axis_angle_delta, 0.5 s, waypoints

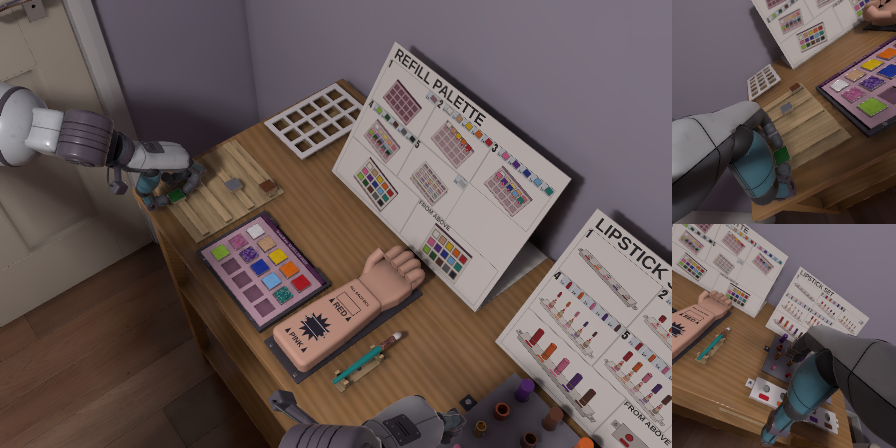R 626 -298 181, 0 0 -100, 100 0 0, 119, tips 21 -14 152, 30 130 154, 6 130 155. L 605 393 15, -1 -1 -100, -100 -8 1, 17, tips 24 -33 133, 25 -84 135, 9 -55 93. Camera 402 -493 1083, 33 49 -81, 83 -55 0

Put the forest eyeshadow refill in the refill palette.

right position: 0.0 0.0 0.0
left rotation: 0.70 -0.71 0.11 0.9; gripper: 0.9; thumb: 0.0 -0.5 0.0; index: 0.1 0.6 0.0; middle: 0.0 0.0 -0.1
